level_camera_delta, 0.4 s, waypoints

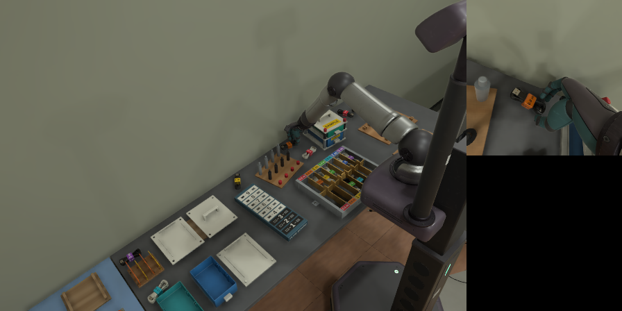R 163 1266 1491, 0 100 0, -41 0 91, 37, tips 15 21 124, 24 73 125, 6 73 125, -10 40 67, -22 39 59. Base. Camera 1298, -8 66 74, 99 12 0

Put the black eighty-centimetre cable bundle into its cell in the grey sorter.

R500505500500500500501t500500500i500500500m500500500r500500500l500500500
